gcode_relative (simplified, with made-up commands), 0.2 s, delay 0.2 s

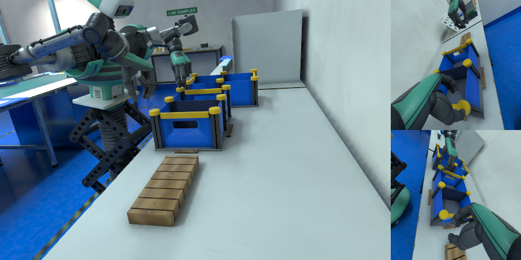R 446 -386 1008, -1 -1 -100, 38 92 -1, 21, tips 15 28 125, 24 64 126, 7 65 125, -10 40 66, -21 39 60. L 395 -20 965, 2 -4 -100, -65 76 -5, 46, tips 15 -16 124, 24 -77 126, 6 -77 125, -10 -41 63, -22 -39 58. Base. Camera 917 -1054 1184, -39 85 -35, 92 38 -10

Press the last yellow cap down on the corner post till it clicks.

T1 G91 G1 X0.0 Y0.0 Z0.0 A0.0 B0.0 C0.0 S22.0
T2 G91 G1 X1.3 Y-1.1 Z-8.9 A-0.3 B-0.2 C-0.1 S45.9
